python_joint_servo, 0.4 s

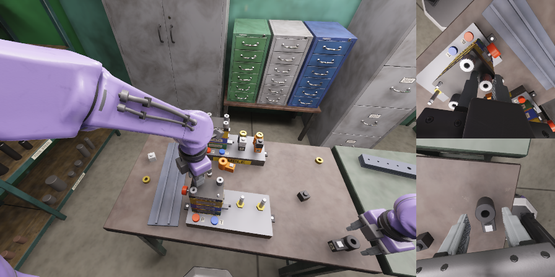R joints 117 122 53 133 -74 -110 -50, 288 -441 76, 0 0 -100, -98 -20 0, 54. L joints 162 -8 29 119 10 -50 173, 389 63 198, -1 0 -100, 80 61 0, 26. Torso joints 795. Base. Camera 128 5 669, 67 5 -74, 8 -100 0
right.servo_j([2.041, 2.128, 0.928, 2.328, -1.292, -1.916, -0.874])
right.gripper.move(0.054)
left.servo_j([2.834, -0.133, 0.508, 2.073, 0.173, -0.866, 3.011])
left.gripper.move(0.026)
torso.move(0.795)
base.move(0.000, 0.000, 0.000)

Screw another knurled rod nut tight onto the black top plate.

right.servo_j([2.041, 2.129, 0.928, 2.327, -1.292, -1.915, -0.876])
left.servo_j([2.856, -0.169, 0.493, 2.075, 0.236, -0.855, 3.020])
left.gripper.move(0.000)
